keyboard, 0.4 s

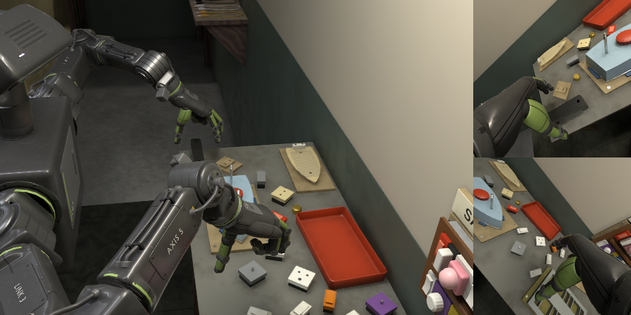R 39 626 646, 1 100 -1, 87 0 49, 96, tips 15 -12 123, 23 106 124, 6 106 125, -10 40 66, -21 39 60. L -85 695 1145, 0 100 -2, -99 -1 -16, 90, tips 15 6 125, 24 -99 126, 6 -100 126, -10 -41 61, -22 -41 55. Base. Camera 782, 1 55 84, 100 -3 0

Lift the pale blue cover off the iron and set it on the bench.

L> d16 r52 s33 i3 z6 index 0 -2 -1 ring 0 0 2 little 1 2 4
